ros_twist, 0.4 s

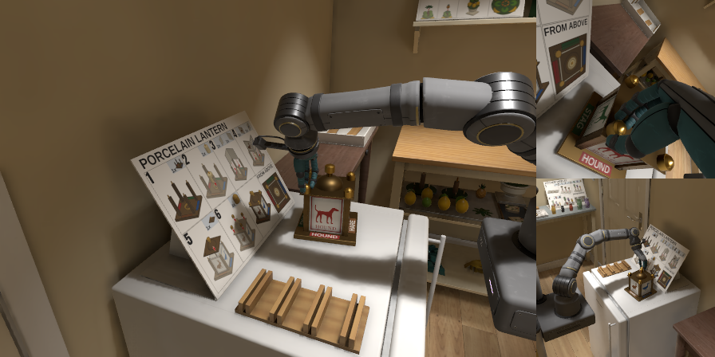R 561 56 135, 0 0 -100, -2 -100 0, 19, tips 13 22 104, 19 55 106, 3 54 106. Base. Camera 344 727 459, 39 -83 -40, -91 -41 -3

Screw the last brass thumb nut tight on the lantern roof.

twist: {linear: {x: -0.002, y: 0.000, z: 0.005}, angular: {x: 0.01, y: 0.00, z: 1.93}}
gripper: {position: 0.027}
thumb: {thumb_x: 0.000, thumb_y: 0.000, thumb_z: 0.000}
index: {index_x: -0.001, index_y: 0.006, index_z: 0.000}
middle: {middle_x: 0.002, middle_y: 0.005, middle_z: 0.000}
cmd_vel: {linear: {x: 0.000, y: 0.000}, angular: {z: 0.000}}
